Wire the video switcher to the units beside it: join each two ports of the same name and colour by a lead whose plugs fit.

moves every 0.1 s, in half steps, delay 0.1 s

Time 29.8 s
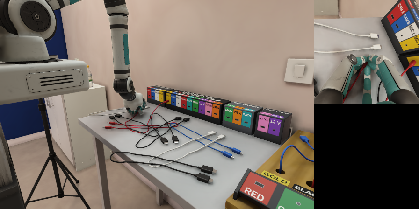C517 R473582498517568571587523457010t500489646i511497646m506510646r493515646l485492646e457438446

Rt500503498i495502497m498496497r503491496l508506497
Rt500500499i498501499m500499500r500494498l504505499
Rt500500499l503505498
Rt500501500
hold
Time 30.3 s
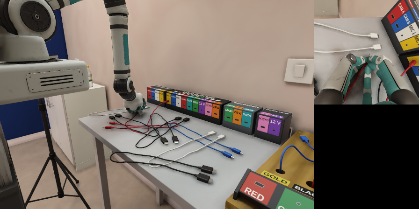C517 R473582498517568571587523457010t500489645i510497646m506509645r494515647l487492647e457438446

hold
R501484498
R504468500502502501500t500501499
R514464508502512501500
R521468515500524500500
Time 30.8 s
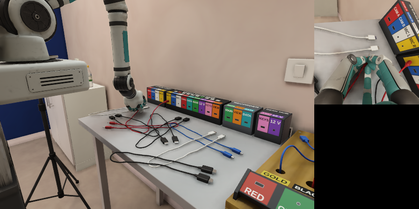C517 R474577499519568571586523454010t500489646i511497646m506509645r494515647l487492647e456433444

R529476522500530500500
R531484526500534500500
R534490525500536500500
R532492524500534500500
R534492525500534500500
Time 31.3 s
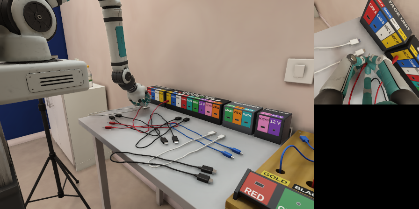C517 R483573506539568562568523431010t500489646i511497646m507509645r494515647l487492647e448431446

R534492525498536499500
R534490525499534497500
R532490524501532498500
R529492522500522500500
R525492517500510500500
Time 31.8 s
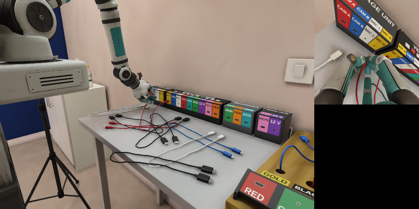C517 R492572512555568548547523415010t500489645i511497646m507509645r494515647l486492647e444433449

R516494508
hold
hold
R499498497
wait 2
R506496506501502498500
